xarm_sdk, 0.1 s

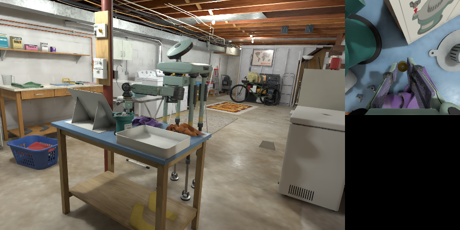R 673 -100 62, 0 0 -100, -54 -84 0, 22. Base. Camera 1850 999 478, -83 -50 -22, -53 85 5
arm.set_servo_cartesian([673.5, -100.0, 61.7, 179.9, 0.0, -32.9])
arm.set_gripper_position(156)
base.move(0.0, 0.0, 0.0)

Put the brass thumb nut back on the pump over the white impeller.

arm.set_servo_cartesian([677.8, -96.7, 100.9, 179.9, 0.0, -8.5])
arm.set_gripper_position(0)
base.move(-0.1, 0.2, 0.0)
